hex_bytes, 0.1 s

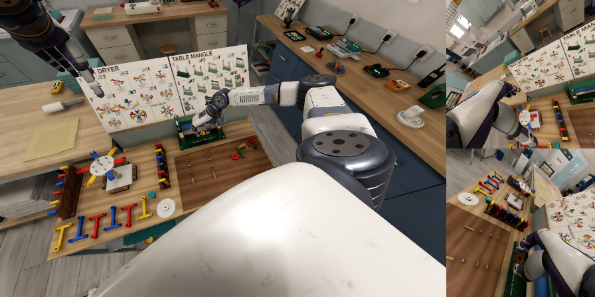R -104 592 470, 1 100 0, -99 1 -10, 17, tips 15 29 124, 24 61 125, 6 62 125, -10 43 55, -22 42 51. L -317 213 334, 0 100 0, 63 0 -78, 96, tips 15 12 123, 21 -106 124, 4 -106 125, -13 -107 122, -28 -104 102. Base. Head -39 57. Camera 782, 0 84 54, 100 0 0

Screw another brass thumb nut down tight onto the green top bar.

7748D776180480275EFB28018227ED7FC7F48008037EF7FD800800800800800800800800800800800800000800800800800800800800800800800800800800800800800800800800800
